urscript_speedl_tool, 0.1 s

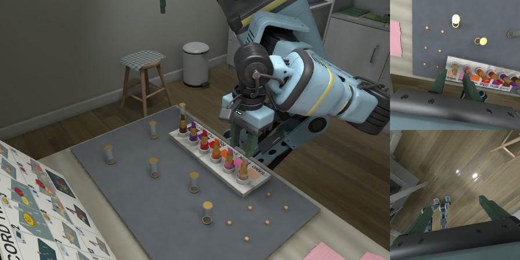R -144 369 1462, 0 100 0, -6 0 100, 110. L 114 456 558, 0 100 1, -62 -1 78, 38. Base. Camera 614, 0 59 81, 100 0 0

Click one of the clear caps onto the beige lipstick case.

speedl(in_tool([0.000, 0.000, 0.000, 0.00, 0.00, 0.00]), a=5) # right
rq_move(0) # right
speedl(in_tool([0.200, -0.050, 0.081, 0.00, 0.00, 0.00]), a=5) # left
rq_move(167) # left
set_base([0.000, 0.000, 0.00])
